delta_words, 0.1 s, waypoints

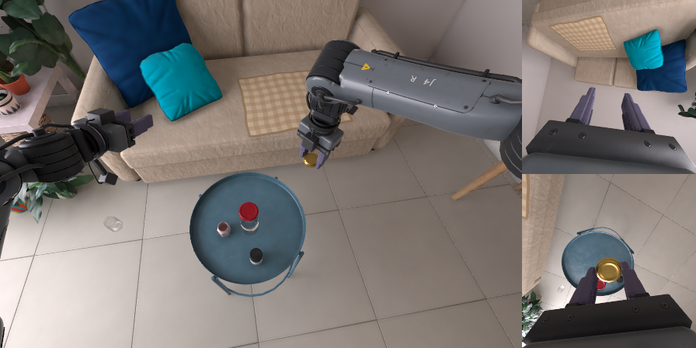R 139 534 383, 0 100 0, 71 0 -71, 44. L -294 418 410, 22 46 86, -97 0 25, 48. Base. Head -6 58. Camera 1420, 0 85 53, 100 0 0

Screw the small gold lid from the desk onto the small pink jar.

R left 1 near 1 tipaway 0 close 9 L near 1 B493583526 E503501
